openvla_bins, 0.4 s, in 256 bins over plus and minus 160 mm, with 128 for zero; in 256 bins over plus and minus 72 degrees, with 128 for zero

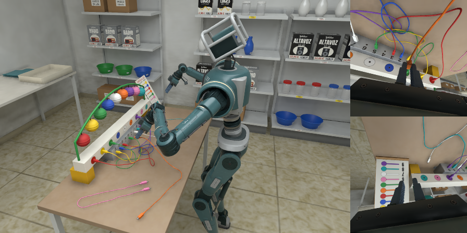R -61 -198 1875, -56 75 35, 7 46 -89, 22. L -211 110 1396, -57 71 41, -6 46 -89, 11. Base. Camera 890, -1 -89 -46

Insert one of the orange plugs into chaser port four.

128 128 128 128 128 128 51 118 137 198 128 144 137 0 128 128 128
